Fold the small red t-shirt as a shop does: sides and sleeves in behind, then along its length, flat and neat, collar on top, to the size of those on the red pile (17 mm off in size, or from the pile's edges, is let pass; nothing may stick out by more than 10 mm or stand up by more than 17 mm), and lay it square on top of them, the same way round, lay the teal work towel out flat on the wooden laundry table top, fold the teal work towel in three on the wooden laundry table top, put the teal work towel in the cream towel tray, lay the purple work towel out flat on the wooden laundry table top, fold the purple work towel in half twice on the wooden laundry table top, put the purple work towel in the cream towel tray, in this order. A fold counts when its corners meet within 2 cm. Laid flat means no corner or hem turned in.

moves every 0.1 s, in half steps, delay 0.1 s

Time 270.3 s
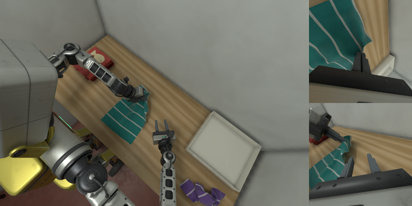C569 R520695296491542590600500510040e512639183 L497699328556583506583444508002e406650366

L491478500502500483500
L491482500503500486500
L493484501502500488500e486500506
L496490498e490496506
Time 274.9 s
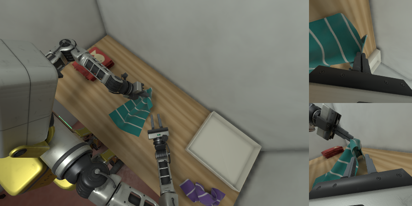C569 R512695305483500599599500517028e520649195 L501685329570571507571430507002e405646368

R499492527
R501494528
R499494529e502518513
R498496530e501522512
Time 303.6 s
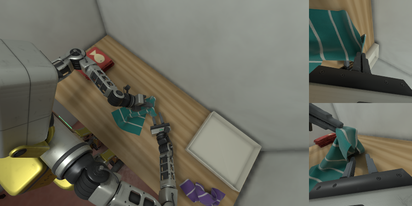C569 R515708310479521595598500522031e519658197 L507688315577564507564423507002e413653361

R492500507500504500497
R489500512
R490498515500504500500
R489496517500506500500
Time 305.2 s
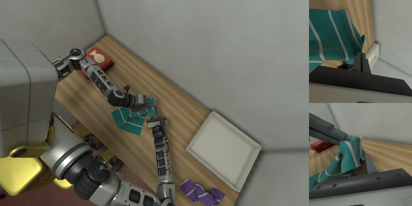C569 R511704318484521596599500517028e519662200 L507688315577564507564423507002e413653361

hold
R500500500500500500495
hold
hold
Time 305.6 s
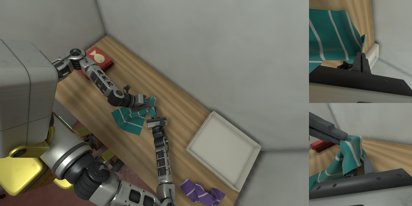C569 R511704318484521596599499517018e519662200 L507688315577564507564423507002e413653361

R500500500500500500495
hold
R500500500500500500496
hold
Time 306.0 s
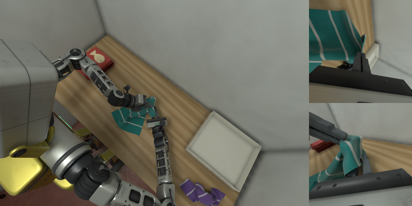C569 R511704318484521596599500517008e519662200 L507688315577564507564423507002e413653361

R500500500500500500497
hold
R500500500500500500497
hold
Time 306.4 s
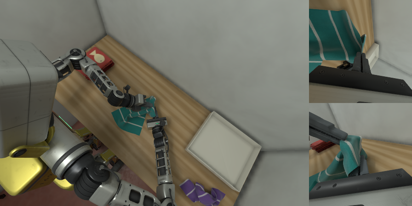C569 R511704318484521596599500517002e519662200 L507688315577564507564423507002e413653361

hold
R500500500500500500505
hold
hold
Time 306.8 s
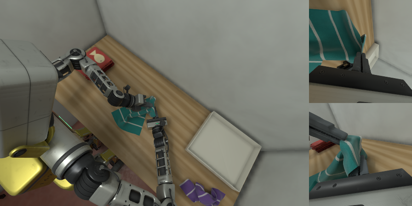C569 R511704318484521596599500517002e519662200 L507688315577564507564423507002e413653361

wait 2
R502498501500498496500
R504498500501498489500
R506498501504498484500
R506496501503496481500
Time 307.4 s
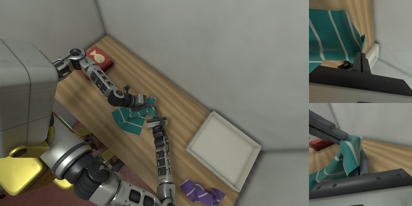C569 R511703318484521596598494518002e519662200 L507688315577564507564423507002e413653361

R506496501504494480500e496506498
R509496500505496478500
R507496499503496477500
R508494502504494475500e496506498
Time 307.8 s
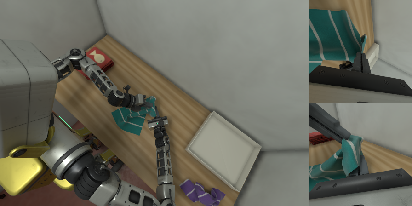C569 R513703318484520597596480520002e518663199 L507688315577564507564423506002e413653361

R508494502505494473500e495508497
R509496500504494471500e496506498
R511494501505494469500e496506498
R511492501505494469500e496506498
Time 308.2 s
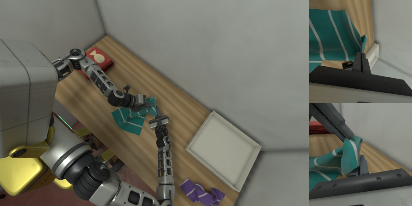C569 R515701318484521596587458524002e518664198 L507688315577564507564423507002e413653361

R509492500505492469500e496504498
R509490500506492467500e496504498
R511490501507492465500e496506498
R511490501505492464500e496506498
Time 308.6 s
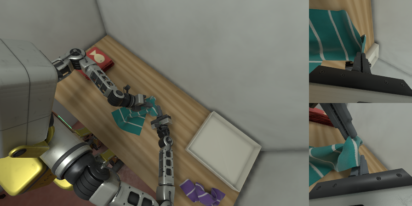C569 R517699319484521596573437526002e517665198 L507688315577564507564423506002e413653361

R511490501504494466500
R509490500506494467500
R508490502506492467500e495510497
R508490502506492467500e494512499
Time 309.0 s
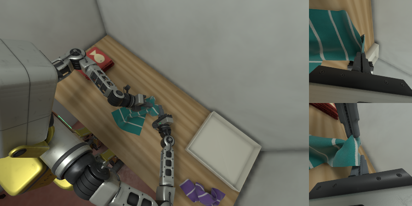C569 R519697319484521596555421526002e516666197 L507688315577564507564423507002e413653361

R506490501506494467500e495510497
R506488501506494467500e495510497 Le502492501
R504490500505494469500e492512498
R504490500504494471500e492512498
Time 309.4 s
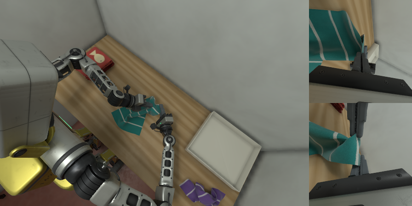C569 R520695319484521597530408524002e515668197 L507688315577564507564423507002e413652362

R504492500505494473500e491514500
R504492500504494475500e491514500
R504492500504494475500e491516500
R502492501503494477500e491516500
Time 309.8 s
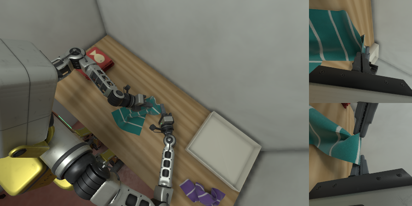C569 R521693319484521596509403522002e513671197 L507688315577564507564423507002e413652362

R502492501504496480500e490518502
R502494501503496481500e490516502 L500498500500500500510
R500496500502496483500 L500500500500500500508
R500496500503498486500 L500500500500500500508
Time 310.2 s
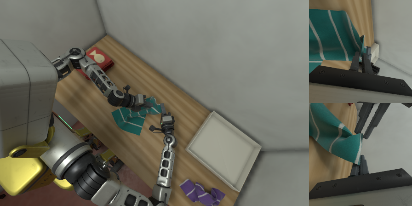C569 R522691319484521596493402520002e511675197 L507688315576564507564423507011e413652362

R500496500502498492500
hold
hold
hold
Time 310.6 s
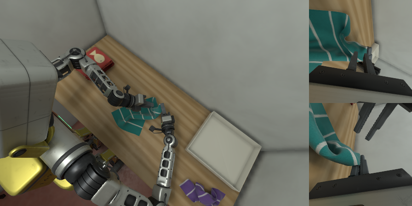C569 R522691319484521596488403519002e511675197 L507688315576564507564423507018e413652362

hold
L498500499500500500503
R504500500 L496498500
R509500500 L494494499
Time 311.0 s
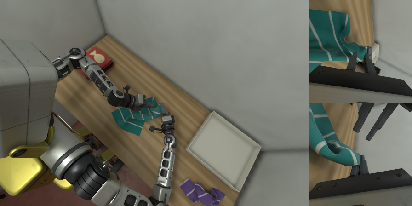C569 R522691319484521596488403519002e511675197 L506688315576564507564423507021e413652362

R512500502 L489490499
R517500502 L485486499
R521500502 L478480500
R524500501 L476478499502500501500
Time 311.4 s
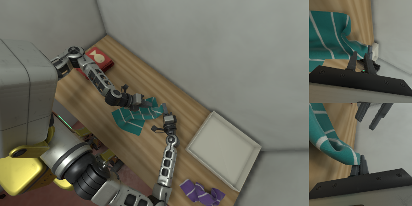C569 R525691320484521596488403519002e511676198 L503685314576564507564423507021e412651363

R520502497498504499500 L478484502504502502500
R515504492496508500500 L485492508504504505500
R510506489493510501500 L485494512503506506500
R514506487493512501500 L484494514504508509500
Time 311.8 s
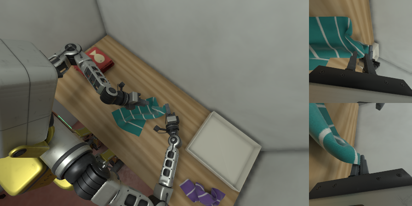C569 R529691319487523597489403521002e511675198 L499682315575566507566425503021e410649365

R516508483491514500500 L479492518505508512500
R516508482491514500500 L478490520507508513500
R516508482491516500500 L475490521507508513500e482468513
R519510481490516502500 L475490521507510513500
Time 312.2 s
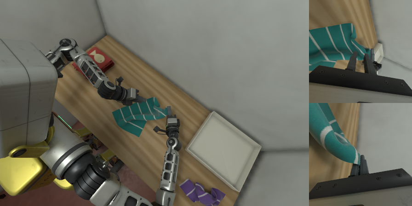C569 R532693315497529596492405529002e513668194 L495680319570571506572430496021e406644367

R519508481488516501500 L474490523509510514500
R519510481489516499500 L475490521507510513500
R516508482491514500500 L479494518505508512500
R511506488495510502500 L485494512504506509500
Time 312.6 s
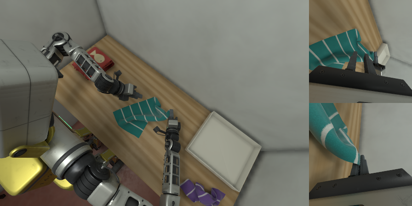C569 R536695311507535593495407536002e517655193 L490678323564577505577437488021e402638370

R509504491495510502500 L487496511503504506500
R507504490495510502500 L487496511503504506500
R510506489493512501500 L485494512503504508500
R516508486491514500500 L481492515504506509500
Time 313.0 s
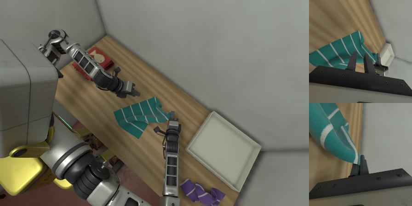C569 R538696309514540591499408540002e517653191 L486677326559581505580443482021e399636371

R517508484491514500500e491508491 L479492518506508510500
R516506483493514501500e493504492 L480492517505508512500
R515506485493512501500e494506495 L483492516503506511500
R513506489494510499500e496506495 L486494513503506508500
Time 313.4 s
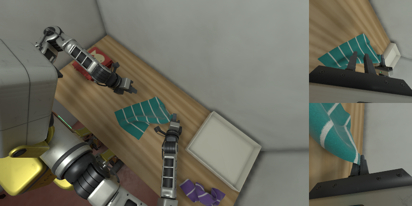C569 R541697306522544587503411545002e515655189 L482676330554584505583449477021e396633372

R508504493496508500500 L491496509502504505500
L495498504
hold
hold
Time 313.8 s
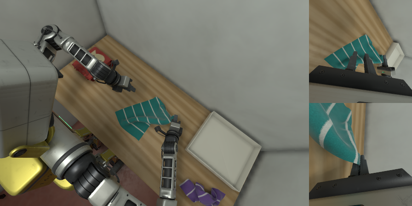C569 R543698304527547584506412548002e514656189 L480675332550586504584453474021e395632372

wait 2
R495490502499496493500
R487480502498494487500
R486476501497492485500
R483474502496492482500
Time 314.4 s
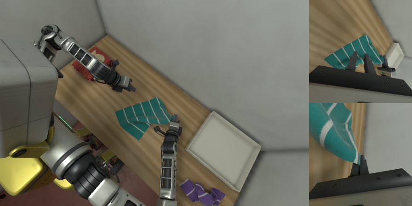C569 R542696304527547584501412548002e514656189 L480675332550586504584452474021e395632372

R482470504495492479500
R481466506496490478500
R479464505495488475500
R478462507493488474500
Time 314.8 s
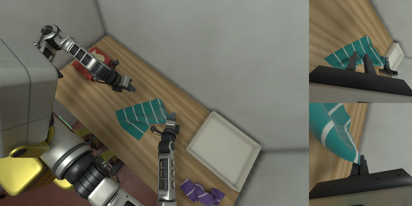C569 R538691305528545584487415550002e515652188 L480675332550586504584452474021e395632372

R478460507494488472500
R477456508494486472500
R479454509493486469500
R478452511492486469500
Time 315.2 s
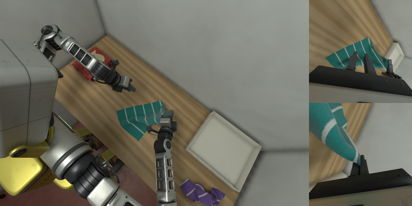C569 R533681307529543585462423552002e516648188 L480675331550586504584452474021e395632372

R479450514493488469500
R480448517495490470500
R479448518494494472500
R479444518495498475500
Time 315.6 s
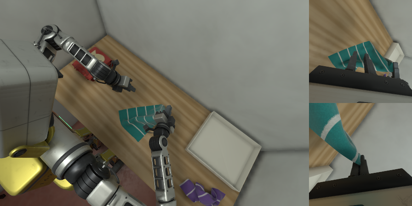C569 R529670309532540586441437551002e517650190 L480675331550586504584452474021e395632372

R479442518495498475500
R481442519496498473500
R481442519496498473500
R481442519495500475500
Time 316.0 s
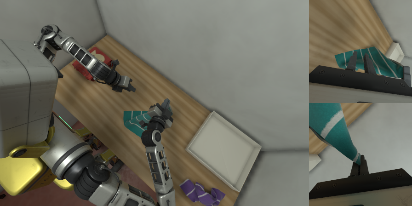C569 R524658313538536585429452552002e520659200 L480675331550586504584453474021e395632372

R482442518495500475500
R484442518496498473500
R486442518496498473500
R487442516495500475500
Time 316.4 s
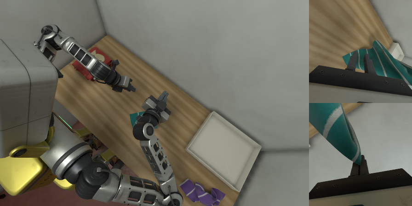C569 R520645317544531584421469553002e524662214 L480675332550586504584453474021e395632372

R488444514497502480500
R490444515499504486500
R492446516499506488500
R493448514498506490500
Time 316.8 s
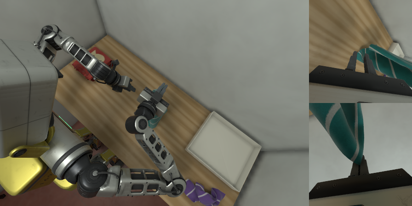C569 R518633320550526583418482555002e528658228 L480675331550586504584453474021e395632372

R495450513500506491500
R495450513500506491500
R495454513500506491500
R495456513499506493500
